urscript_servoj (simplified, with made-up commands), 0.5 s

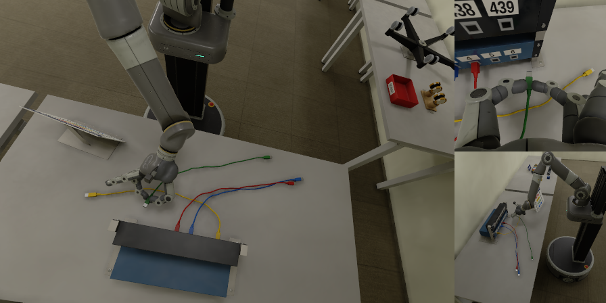R joints 18 51 32 119 62 -56 64, 684 9 88, 67 -25 -70, -32 -95 4, 6, tips 0 -18 158, 30 126 155, 0 12 160, -30 119 162. Torso joints 767. Base. Camera 801 163 820, -42 12 -90, -11 98 18
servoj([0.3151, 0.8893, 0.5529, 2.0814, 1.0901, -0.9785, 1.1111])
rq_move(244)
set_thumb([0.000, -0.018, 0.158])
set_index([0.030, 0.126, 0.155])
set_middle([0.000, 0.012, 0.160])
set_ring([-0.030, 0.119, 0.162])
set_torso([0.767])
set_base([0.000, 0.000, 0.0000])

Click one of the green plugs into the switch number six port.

servoj([0.3782, 0.9762, 0.5593, 1.9855, 0.8117, -0.8095, 0.9948])
rq_move(255)
set_thumb([0.000, -0.011, 0.154])
set_index([0.030, 0.127, 0.156])
set_middle([0.000, 0.000, 0.153])
set_ring([-0.030, 0.121, 0.160])
set_base([0.000, 0.000, -0.0001])
